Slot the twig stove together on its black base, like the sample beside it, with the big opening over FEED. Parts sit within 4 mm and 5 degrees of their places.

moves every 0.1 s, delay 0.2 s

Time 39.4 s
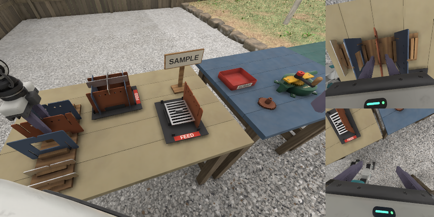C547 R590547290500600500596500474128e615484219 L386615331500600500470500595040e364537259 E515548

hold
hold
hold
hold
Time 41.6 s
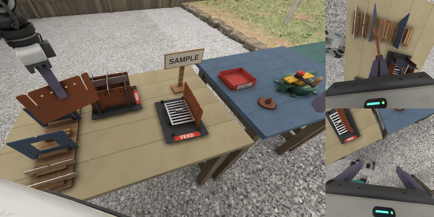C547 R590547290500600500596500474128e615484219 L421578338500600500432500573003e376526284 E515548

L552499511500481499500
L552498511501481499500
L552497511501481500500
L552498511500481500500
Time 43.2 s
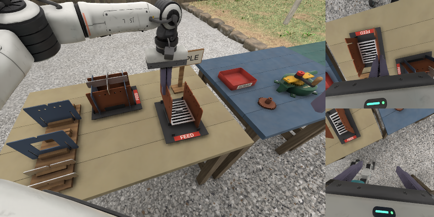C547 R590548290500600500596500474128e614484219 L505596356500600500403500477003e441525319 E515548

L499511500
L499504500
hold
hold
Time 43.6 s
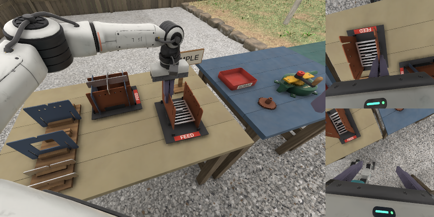C547 R590548290500600500596500474128e615484219 L505605357500600499403500476003e441529319 E515548

L500497500
hold
hold
L500497499
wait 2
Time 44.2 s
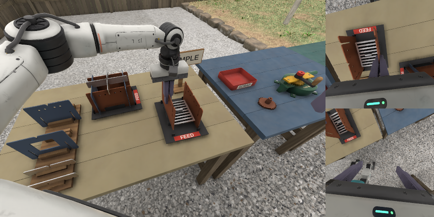C547 R590548290500600500596500474128e615484219 L505606357500600499403500476003e441529319 E515548

hold
L500501500
L500506500501499500500
L500510500
L500511500500500500500
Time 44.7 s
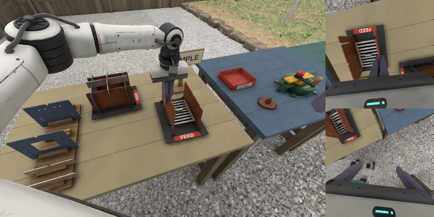C547 R590548290500600500596500474128e615484219 L505607357500600500403500475003e441529319 E515548

L500511499
L500511499
L500508500
L500506500
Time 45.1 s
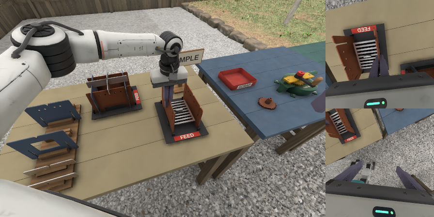C547 R590548290500600500596500474128e615484219 L505613357500600500403500475003e441532319 E515548

hold
hold
hold
hold
hold
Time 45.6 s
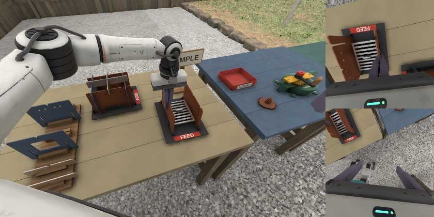C547 R590548290500600500596500474128e615484219 L505615357500600500403500475003e442533319 E515548

L500499500
hold
hold
L500501500500500500537
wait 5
L499497500
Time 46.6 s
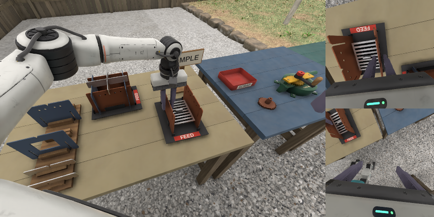C547 R590548290500600500596500474128e615484219 L505615357500600500403500475040e442534319 E515548

L499491500
L500481500
L501470499
L498460499500501500500
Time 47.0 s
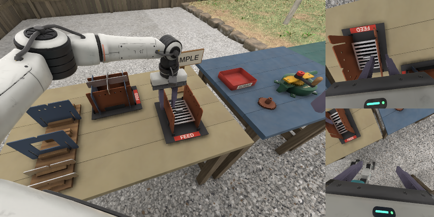C547 R590548290500600500596500474128e615484219 L505612357500600500403500475040e441531319 E515548

L494452500501502500500
L483454500501505500500
L468463498502511501500
L456475498504515501500
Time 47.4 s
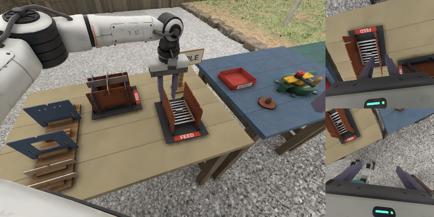C547 R590548290500600500596500474128e614484220 L503594357500600501402501478040e436522318 E515548

L449486498504517501500
L447494498504518500500e448496485
L448498498504518500500
L448500497505517500500
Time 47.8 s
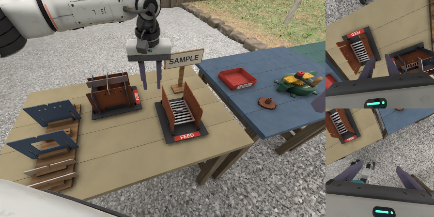C547 R590548290500600500596500474128e615484220 L484584356500600507400500501040e415518313 E515548

L448500498505517500500
L448500498504518499500
L448500497504518499500
L448500497504518499500
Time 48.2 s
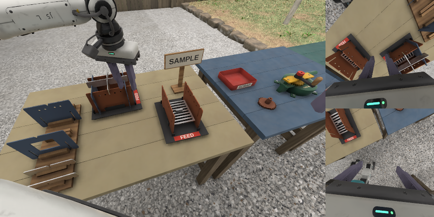C547 R590548290500600500596500474128e615484219 L461584355504599515404500527040e393522302 E515548

L448500497504518498500
L449500497504518498500
L449500497504518498500
L449500497503518498500
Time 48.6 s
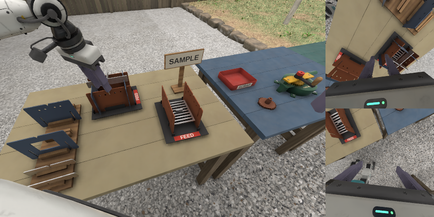C547 R590548290500600500596500474128e615484219 L438584354512597519415500552040e376528285 E515548

L449499497503518497500
L449500496503518497500
L449500496503518497500
L449500496503519497500
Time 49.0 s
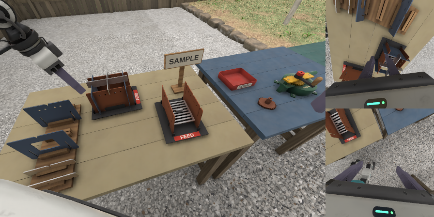C547 R590548290500600500596500474128e615484219 L415584352522596520432501573040e368533271 E515548

L449500496503519496500
L451504496503518496500
L454512496502516497500
L464520496501513498500
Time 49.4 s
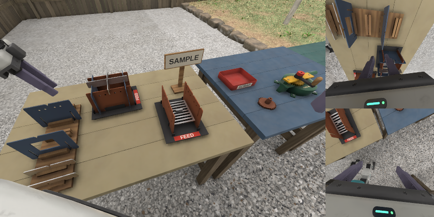C547 R590548290500600500596500474128e615484219 L393584351533593516455501589040e366534266 E515548

L479526498501508499500
L491524500
L497517500
L500509500
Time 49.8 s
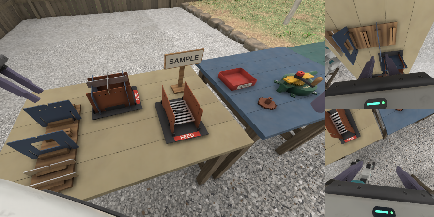C547 R590548290500600500596500474128e615484219 L380593349539591512469500595040e367534267 E515548

L500504500
L500501500
hold
hold
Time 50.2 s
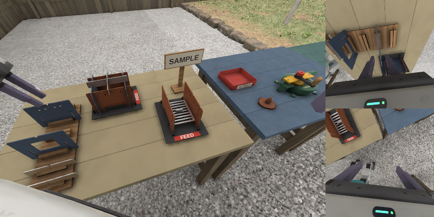C547 R590548290500600500596500474128e615484219 L379597349538591512469500595040e366535267 E515548

L500506501500501500500
L500514501
L501524501
L500530501
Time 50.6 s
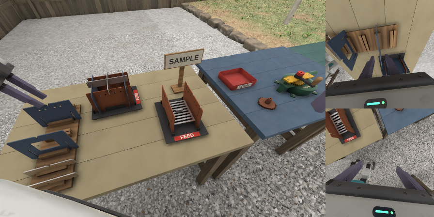C547 R590548290500600500596500474128e615484220 L380599349539591512470500595040e367535267 E515548

L500529501
L499524500
L500516500
L500509500
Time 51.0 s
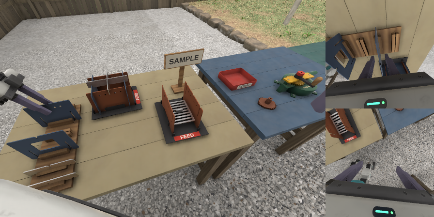C547 R590548290500600500596500474128e615484219 L380612350539591512470500595040e367536269 E515548

L500504500
hold
hold
L500500500500500500460
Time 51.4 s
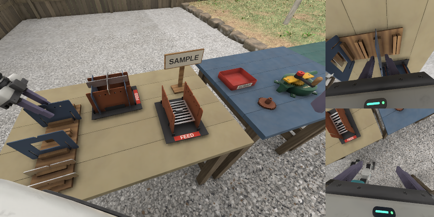C547 R590548290500600500596500474128e615484219 L380614350539591512470500595040e367536270 E515548

hold
hold
hold
hold
hold
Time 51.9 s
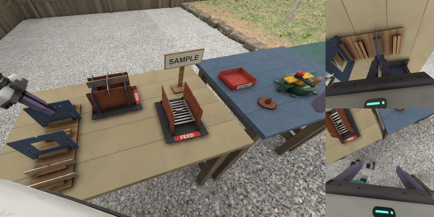C547 R590548290500600500596500474128e615484219 L380614350539591512470500595003e367536270 E515548

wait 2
L500494500
L500487500
L501474500
L502461500
L506452499
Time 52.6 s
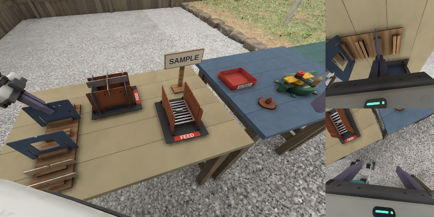C548 R590548290500600500596500474128e615484219 L380611349538592512470500595003e367535268 E515548

L512449498
L522452497
L532457496
L540464494
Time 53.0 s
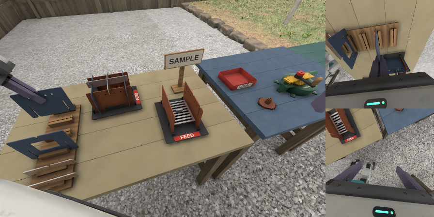C547 R590548290500600500596500474128e615484219 L383591349538592512470500595003e366534266 E515548

L545471494500501499500
L549479495
L552485497500501499500
L554490499
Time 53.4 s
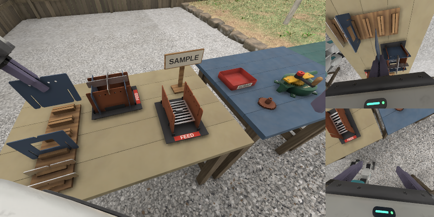C547 R590548290500600500596500474128e615484219 L401577347538592512470500596003e366533267 E515548

L554493500500501499500
L554496502
Re500500500 L553497504500501499500e511492523
L553498506
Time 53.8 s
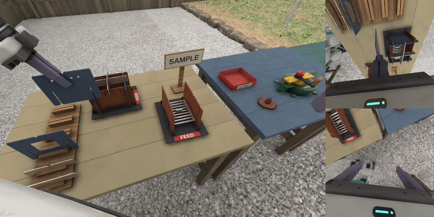C547 R590548290500600500596500474128e615484219 L425573346538592511471500596003e369532274 E515548

L553497508
L553499509500501500500
L552498511
L551498514501501499500e527490531
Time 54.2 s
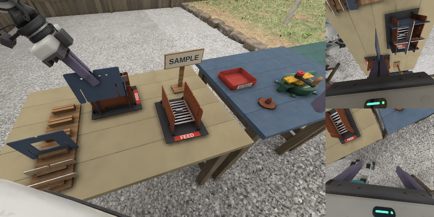C547 R590548290500600500596500474128e615484219 L448573349538592511472500596003e377529287 E515548

L551498516
L551497517
L550498519
L549498521500501499500
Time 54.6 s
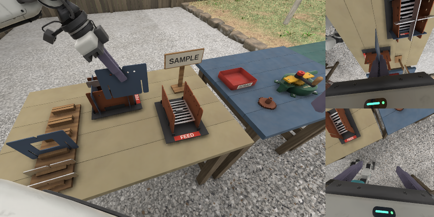C547 R590547290500600500596500474128e614484219 L471573355539592511474500596003e391524301 E515548

L548498523
L547498525501501500500
L546498526
L544498527
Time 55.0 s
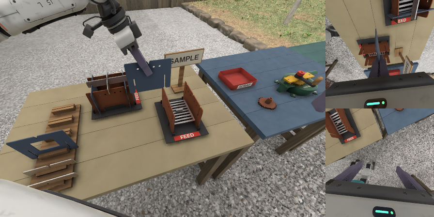C547 R590547290500600500596500474128e614484219 L492573365539592509475501597003e411523313 E515548

L540499526
L531504521
L520509515
L508511509
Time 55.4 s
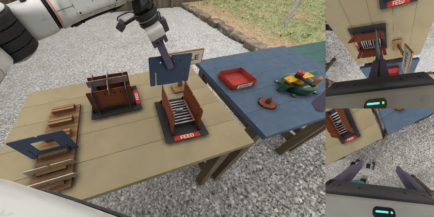C547 R590547290500600500596500474128e614484219 L511574375539592509475501597003e433523318 E515548

L501508504
L499504500
hold
hold
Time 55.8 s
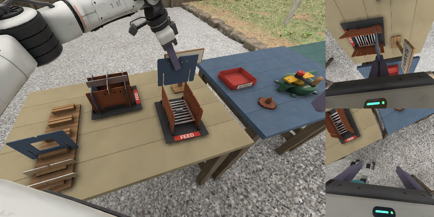C547 R590547290500600500596500474128e614484219 L515578379539592510475500597003e436525319 E515548

hold
L499501500500501499500
L499505500
L499508500
L500509500
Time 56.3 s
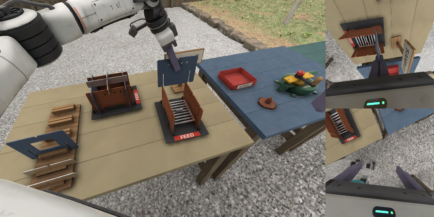C547 R590547290500600500596500474128e614484219 L515580379539591510476500597003e436526319 E515548

L500511500
L500512499
L500516499500501500500
L499522500
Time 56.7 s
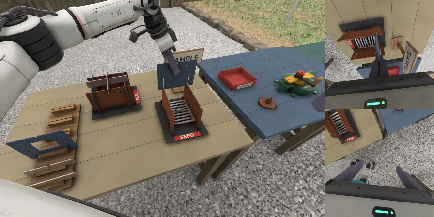C547 R590547290500600500596500474128e614484219 L515585379540591510476500597003e435529319 E515548

L499527500
L500529500
L500531499
L500530499
